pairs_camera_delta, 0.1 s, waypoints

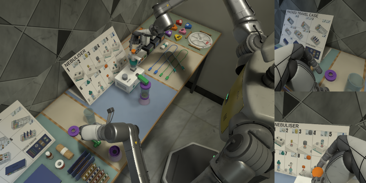R -21 -242 1220, -37 85 37, -78 -50 37, 13, tips 15 28 134, 17 67 135, 7 48 68, -11 46 61. L -220 166 993, -15 4 99, 97 -16 15, 21, tips 14 -25 134, 16 -77 135, 7 -47 80, -11 -44 71. Base. Camera 1915, 2 -59 -81

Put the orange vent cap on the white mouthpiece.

R: position x=+0 y=+4 z=+6 rotation rx=+0.1 ry=+0.2 rz=+0.3 grip=-13 thumb thumb_x=-1 thumb_y=+8 thumb_z=-2 index index_x=+1 index_y=-8 index_z=-2 middle middle_x=+0 middle_y=+0 middle_z=+0 ring ring_x=+0 ring_y=+0 ring_z=+0 | L: position x=+0 y=+0 z=+0 rotation rx=+0.0 ry=+0.5 rz=+0.6 grip=-1 thumb thumb_x=-1 thumb_y=+1 thumb_z=+0 index index_x=+0 index_y=+0 index_z=+0 middle middle_x=+0 middle_y=+0 middle_z=+0 ring ring_x=+0 ring_y=+0 ring_z=-2
